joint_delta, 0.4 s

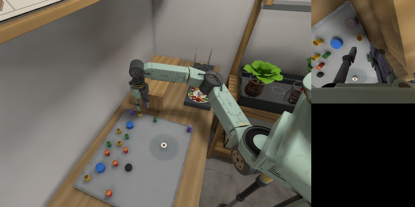R joints 40 102 -80 81 -79 102 50, 794 17 103, -2 0 -100, -11 -99 0, 36. Torso joints 618. Base. Camera 295 427 762, 49 -51 -71, -74 -67 -3

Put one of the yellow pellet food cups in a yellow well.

R468480480460471479398500
